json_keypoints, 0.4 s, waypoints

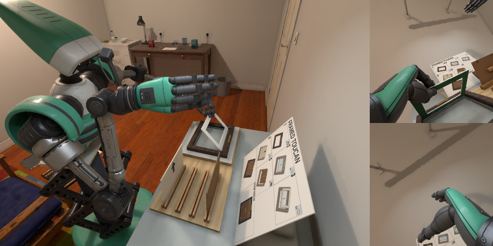R 508 -250 1288, 83 54 -12, 55 -76 35, 96, tips 15 -12 123, 21 106 124, 4 106 125, -13 107 122, -28 104 102. L 593 169 932, 46 -70 -55, -51 31 -80, 0, tips 16 -40 124, 21 -53 126, 5 -50 123, -13 -47 121, -28 -49 109. Base. Camera 492 -681 1463, -3 83 -56, 100 0 -4
{"right": {"points": [407.7, -314.9, 1302.7, 475.8, -205.7, 1267.9, 539.2, -294.0, 1308.3], "thumb": [14.9, -12.0, 123.1], "index": [21.1, 105.7, 124.2], "middle": [4.0, 106.3, 125.3], "ring": [-12.5, 106.7, 121.6], "little": [-28.1, 104.4, 102.2]}, "left": {"points": [538.5, 252.7, 998.7, 588.2, 172.3, 924.0, 598.4, 166.2, 940.1], "thumb": [16.0, -40.2, 123.9], "index": [20.8, -52.5, 126.2], "middle": [5.3, -50.5, 123.4], "ring": [-12.8, -47.5, 121.5], "little": [-27.6, -49.4, 108.8]}, "base": [0.0, 0.0, 0.000]}

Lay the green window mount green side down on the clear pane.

{"right": {"points": [407.6, -314.9, 1302.7, 475.8, -205.8, 1268.0, 539.2, -294.1, 1308.4]}, "left": {"points": [542.2, 251.3, 1000.1, 592.0, 170.9, 925.5, 602.2, 164.8, 941.6], "thumb": [18.1, -77.3, 102.9], "index": [18.7, -25.9, 112.4], "middle": [5.1, -41.9, 118.8], "ring": [-12.0, -44.3, 119.9], "little": [-27.5, -49.8, 109.0]}}
